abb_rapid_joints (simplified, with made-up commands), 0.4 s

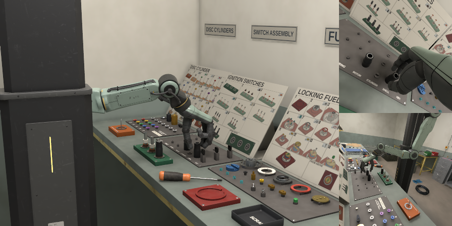R joints 105 7 95 13 -67 -22, 1 -534 876, 0 0 -100, 10 -100 0, 34, tips 20 29 149, 31 83 150, 8 83 149, -13 48 80. Torso joints 757. Base. Camera -1456 63 1347, 92 -31 -22, -32 -95 -1
MoveAbsJ [105.0,6.9,94.8,13.4,-67.1,-21.8], v10, fine, tool0;
g_MoveTo 34.5;
Set_thumb [19.6,29.4,148.5];
Set_index [30.6,83.0,149.9];
Set_middle [8.5,82.9,149.3];
Set_ring [-13.3,48.2,79.6];
Set_torso [757.2];
Set_base [0.0,0.0,0.0];

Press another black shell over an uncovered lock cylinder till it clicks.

g_MoveTo 24.4;
Set_thumb [19.7,34.5,148.6];
Set_index [30.6,76.0,150.0];
Set_middle [8.5,77.7,149.3];
Set_ring [-13.2,48.2,79.7];
Set_base [0.2,0.0,0.0];
